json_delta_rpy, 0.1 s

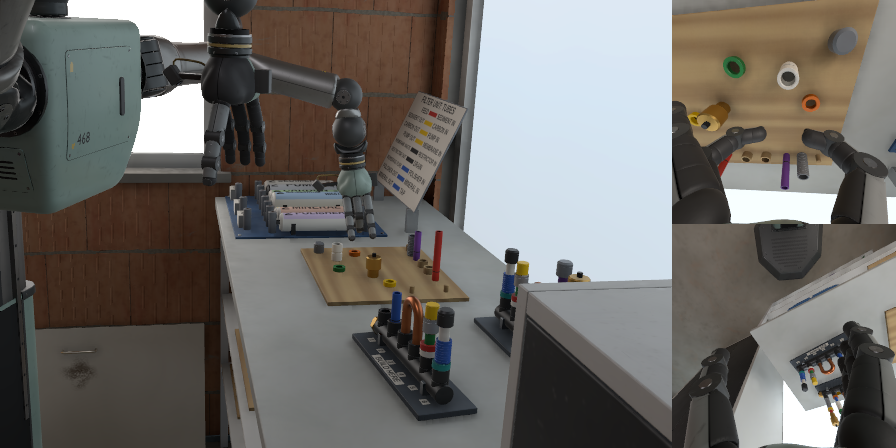R 361 -65 361, 0 0 -100, 0 100 0, 126, tips 0 -75 145, 23 74 147, 0 74 147, -23 74 147. L 436 629 82, 15 -2 -99, -26 96 -6, 36, tips 0 28 129, 23 -102 129, 0 -26 130, -23 -102 129. Base. Camera 711 -1074 573, -18 95 -27, 98 20 4

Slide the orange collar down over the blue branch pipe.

{"left": {"position": {"x": -2.5, "y": 8.5, "z": -11.1}, "rotation": {"roll": 0.2, "pitch": 0.0, "yaw": 0.6}}}
